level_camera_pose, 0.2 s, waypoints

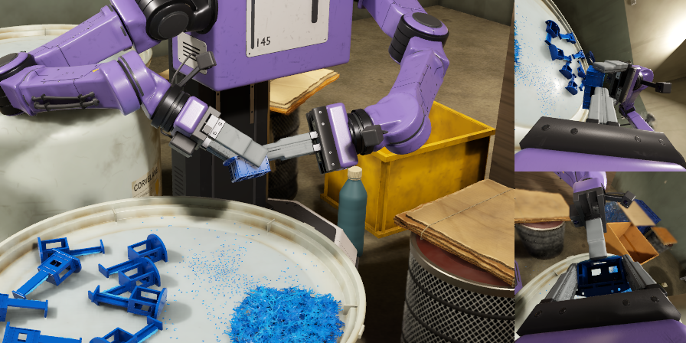R -1 517 1143, 85 50 -14, 17 -52 -84, 79. L 26 511 1151, -96 13 -27, -25 -84 48, 0. Camera 1229, 1 43 90, 100 -1 0
R500629536585550486517448416079 L506628538404513473475416548000

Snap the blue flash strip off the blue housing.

R500629536585550486517448416069 L506627538408523468464418544000
